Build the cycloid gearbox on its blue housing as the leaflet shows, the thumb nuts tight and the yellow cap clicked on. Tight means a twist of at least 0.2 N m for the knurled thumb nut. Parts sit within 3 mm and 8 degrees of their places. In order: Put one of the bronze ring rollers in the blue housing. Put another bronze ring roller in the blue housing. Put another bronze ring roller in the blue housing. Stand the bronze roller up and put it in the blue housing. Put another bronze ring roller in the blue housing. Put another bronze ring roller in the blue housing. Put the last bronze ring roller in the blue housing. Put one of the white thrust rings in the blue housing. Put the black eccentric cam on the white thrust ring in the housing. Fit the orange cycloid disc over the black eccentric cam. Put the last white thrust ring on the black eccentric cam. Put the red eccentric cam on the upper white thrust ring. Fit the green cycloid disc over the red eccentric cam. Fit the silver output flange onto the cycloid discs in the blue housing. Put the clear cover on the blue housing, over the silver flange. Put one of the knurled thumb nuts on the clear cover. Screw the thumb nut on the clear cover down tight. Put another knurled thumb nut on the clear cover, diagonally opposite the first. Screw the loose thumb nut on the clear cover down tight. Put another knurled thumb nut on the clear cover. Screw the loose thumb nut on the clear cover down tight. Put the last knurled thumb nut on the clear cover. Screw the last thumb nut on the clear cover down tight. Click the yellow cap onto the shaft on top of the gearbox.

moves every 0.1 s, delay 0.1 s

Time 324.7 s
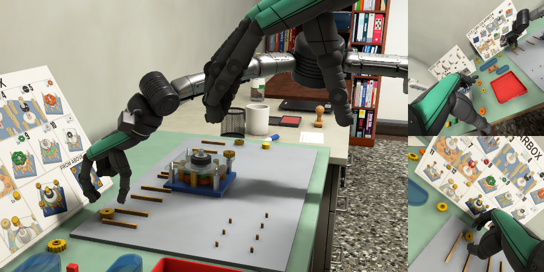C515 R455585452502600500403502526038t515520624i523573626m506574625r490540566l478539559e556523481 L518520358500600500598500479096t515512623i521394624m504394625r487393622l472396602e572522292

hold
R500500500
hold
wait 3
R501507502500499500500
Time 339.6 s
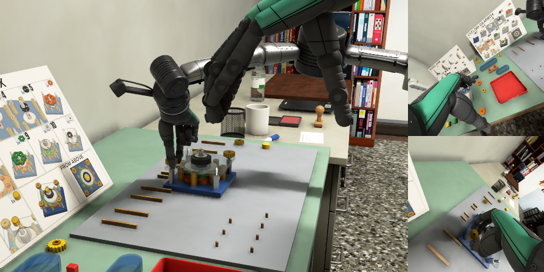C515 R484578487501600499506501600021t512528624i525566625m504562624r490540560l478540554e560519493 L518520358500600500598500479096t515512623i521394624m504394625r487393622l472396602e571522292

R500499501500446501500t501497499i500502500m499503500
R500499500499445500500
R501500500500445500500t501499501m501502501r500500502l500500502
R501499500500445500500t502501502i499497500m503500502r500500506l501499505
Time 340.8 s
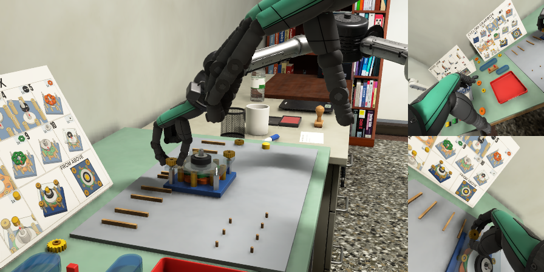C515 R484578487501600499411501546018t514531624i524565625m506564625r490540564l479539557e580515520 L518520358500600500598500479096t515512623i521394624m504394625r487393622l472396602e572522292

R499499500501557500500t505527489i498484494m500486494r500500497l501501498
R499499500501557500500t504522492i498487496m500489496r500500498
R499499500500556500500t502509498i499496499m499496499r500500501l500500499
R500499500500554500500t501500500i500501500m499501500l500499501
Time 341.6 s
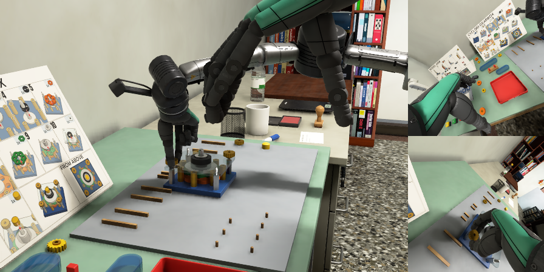C515 R483578487501600499508501600023t513528624i524566625m506565624r490540563l479539556e560519492 L518520358500600500598500479096t515512623i521394624m504394625r487393622l472396602e572522292

R501499501500447500500t501499500i500502500
R502500500500445500500
R501500500499444500500
R501500500499444500500t501502500i499498500m501499500r500500503l500500503
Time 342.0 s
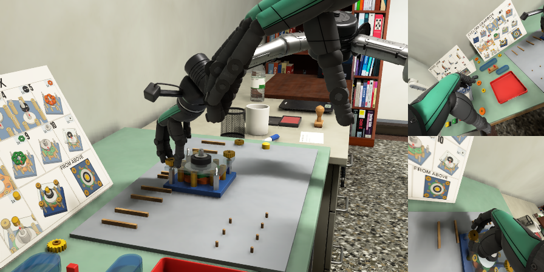C515 R484578487501600500437501578026t514526624i524568625m506567625r490540563l479539556e570514509 L518520358500600500598500479096t515512623i521394624m504394625r487393622l472396602e572522292

R500499500499445501500t501504500i499496500m501496500
R500499500499448501500i500496500l500500503
R500498501500465501500t501503500i500496500
R500499500500485501500t501511497i499494498m499496498l501500500
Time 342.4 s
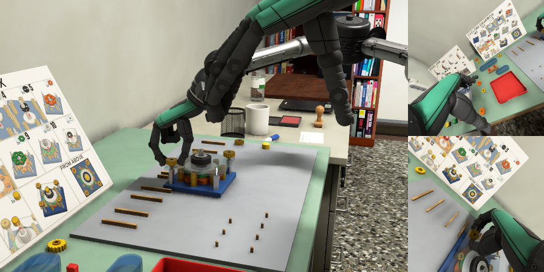C515 R484578487501600500401501513022t515529624i524566626m507565625r490540566l479539559e582517522 L518520359500600500598500479096t515512623i521394624m504394625r487393622l472396602e572522292

Rt503527490i498486495m499489495r500500498l501500497
Rt503531487i498484494m499487494r500500497
R500499500499502500500t502525491i498487496m500489496
R500499500499518500500t502524491r500500497l500500497
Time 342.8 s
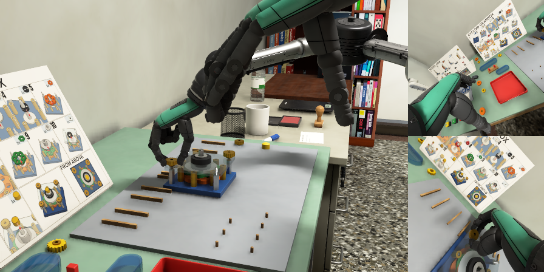C515 R484578487500600500400500507017t515531623i524564625m506563624r490540563l479539557e584518524 L518520358500600500598500479096t515512623i521394624m504394625r487393622l472396602e572522292

R500499499500538500500t502523491m500490496r500500497e484489484
R500500499500551500500t502521492i498488496m499491496
R499500500500555500500t503522492m499490496r500500497l500501498
R499499500501556500500t504524491i498487496m500489495l500501498
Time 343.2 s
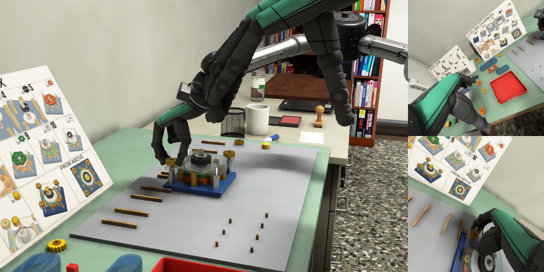C515 R484578487500600499419501559018t514531624i524564625m506563624r490540560l479539554e578515518 L518520358500600500598500479096t515512623i521394624m504394625r487393622l472396602e572522292

R500499501501557499500t504523492i498489497m500490496
R500499501501557499500t502511497i499495499m500496498l500499500
R500499501501556499500t500500499i500501500m499500500r500500502l500499501
R500500500501540500500t500499500i500502500m500501500
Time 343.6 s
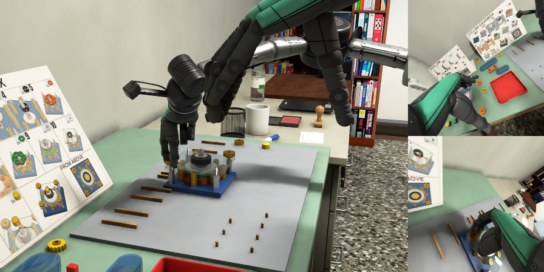C515 R484578487501600499488501599019t514530624i524564625m506563624r490540558l479540553e564516501 L518520358500600500598500479096t515512623i521394624m504394625r487393622l472396602e572522292

R501500500t500499500i500502500m500502500
R501499501500487500500t501499500i500503500m500502500
R500499501500461500500t501498500m500503500
R501499501500448500500m500502500
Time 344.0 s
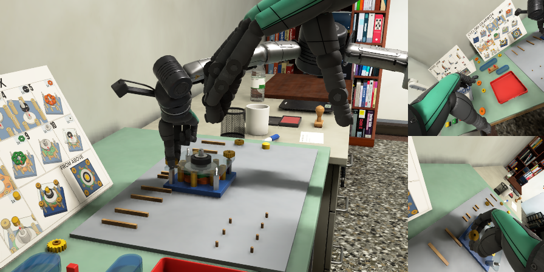C515 R483578487500600499496501600024t514527624i525567625m506566625r491540560l478539554e560518494 L518520358500600500598500479096t515512623i521394624m504394625r487393622l472396602e572522292

R502500500500445500500i500499500
R501500500500444500500i500499500e532493542
R500500500500444500500t501500500i499500500m501500500r500501506l500500505
R501499500499445500500t501504501i499496501m501497501l500500506
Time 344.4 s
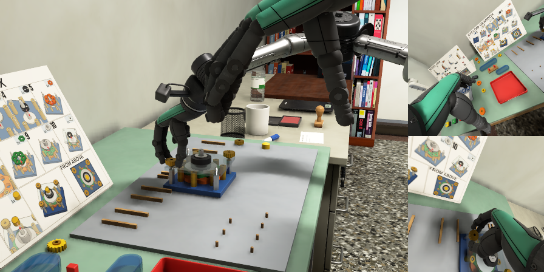C515 R484578487501600500425501567026t514526624i525567625m506567625r491540560l478539554e573514512 L518520358500600500598500479096t515512623i521394624m504394625r487393622l472396602e572522292

R501499500499446500500
R500499501499461501500i500495500m500496500
R500499501499483501500t501503499i500497499m500498499
R500500500500510500500t501511496i499494497m499496497r500500497l501500498
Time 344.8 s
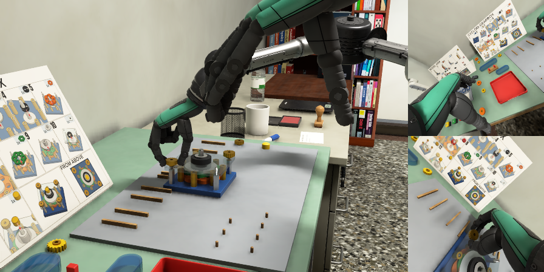C515 R484578487500600500400500509022t515528625i524565626m507565626r491541566l478539560e583517523 L518520359500600500598500479096t515512623i521394624m504394625r487393622l472396602e572522292

R500500499500534500500m500496498
R500499499500549500500t500512496i499494498l501501497e478489477
R500499500500555501500t502518494i498490497m500492497r499500497l501500497
R500498500501556500500t504529489i497484495m499487495
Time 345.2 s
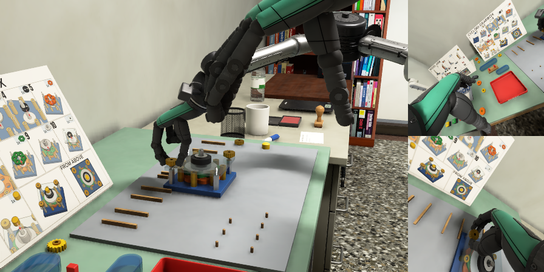C515 R484578487501600499417502556019t514530624i524565625m507565625r491541563l479540557e578515519 L518520358500600500598500479096t515512623i521394624m504394625r487393622l472396602e572522292

R500498501501556500500t505533486i497482494m499485494r500500497l500500498
R500498501501556500500t502517494i499491497m500493497r500500499
R500499501501556500500t500499500i500501500m501501500r500500502l500500501
R500499501501543499500i500502500m501503500r500500502
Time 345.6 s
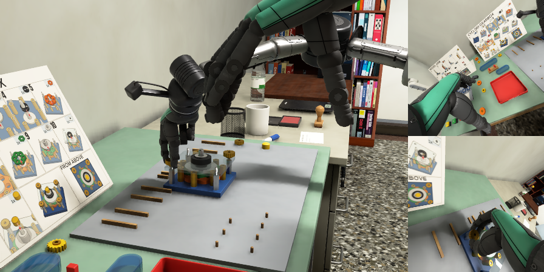C515 R484578487500600499485501599018t513530624i524563625m506563624r490540561l479540555e565516502 L518520358500600500598500479096t515512623i521394624m504394625r487393622l472396602e571522292

R501499500500520499500t501499500i500503500m500503500
R501499500500492500500t501499500i500503500m500503500
R500499501500466500500
R500499501500450500500
